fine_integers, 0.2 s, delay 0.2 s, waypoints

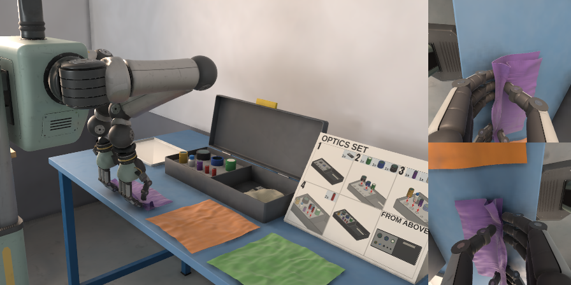R 324 -72 26, 24 -1 -97, -97 5 -24, 11, tips 0 -15 145, 23 13 147, 0 13 147, -23 13 147. L 333 71 26, 25 -2 -97, 97 -5 25, 11, tips 0 15 145, 23 -14 147, 0 -13 147, -23 -14 147. Base. Camera -431 -1202 647, 66 69 -30, 72 -69 2
32392,-7243,2593,-20382,21459,-2616,1066,0,-1510,14505,2303,1337,14658,0,1326,14652,-2303,1313,14652,33316,7123,2577,21401,20241,2488,1058,0,1522,14503,2303,-1353,14659,0,-1306,14670,-2303,-1358,14663,0,0,0

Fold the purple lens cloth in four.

30889,-7165,2559,-20820,21934,-1774,1841,0,-1913,14511,2303,1715,14666,0,1707,14666,-2303,1701,14663,31783,7196,2539,21867,20692,1642,1795,0,1899,14506,2303,-1727,14662,0,-1673,14671,-2303,-1731,14666,-5,51,2
